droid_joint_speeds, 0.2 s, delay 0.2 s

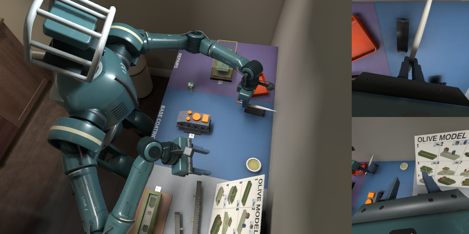R joints 65 56 -49 137 -128 86 56, 458 -172 1070, 74 19 -64, 24 -97 -1, 60. L joints 67 31 -61 71 -110 93 18, 572 203 877, 3 -10 -99, -27 -96 9, 10. Torso joints 375. Base. Camera 499 -440 1849, -20 46 -87, 97 24 -9

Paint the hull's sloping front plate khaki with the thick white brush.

[0.00, 0.00, 0.00, 0.00, 0.00, 0.00, 0.00, 0.45, -0.26, 0.08, 0.15, 0.42, -0.10, -0.54, -0.15, 1.00, 0.000, 0.000, 0.000, 0.00]
